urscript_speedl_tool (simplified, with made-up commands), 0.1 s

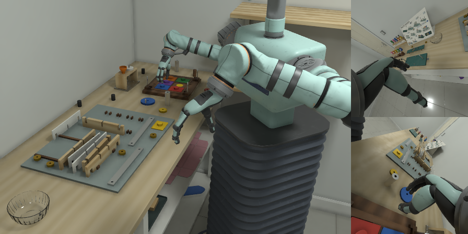R -43 722 1717, 0 100 1, -52 1 -85, 37, tips 12 15 104, 18 64 105, 4 64 105. L 54 466 776, 0 100 0, 91 0 42, 81, tips 13 10 103, 18 -89 104, 3 -90 105. Base. Camera 828, 1 48 88, 100 -2 0

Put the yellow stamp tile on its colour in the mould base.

right: speedl(in_tool([0.098, 0.200, 0.002, 0.01, -0.04, -0.52]), a=5)
right: rq_move(140)
right: set_thumb([0.000, 0.000, 0.000])
right: set_index([0.000, 0.000, 0.000])
right: set_middle([0.000, 0.000, 0.000])
left: speedl(in_tool([-0.003, 0.000, 0.001, 0.00, 0.00, 0.00]), a=5)
left: rq_move(0)
left: set_thumb([0.000, 0.000, 0.000])
left: set_index([0.000, 0.000, 0.000])
left: set_middle([0.000, 0.000, 0.000])
set_base([0.000, 0.000, 0.00])
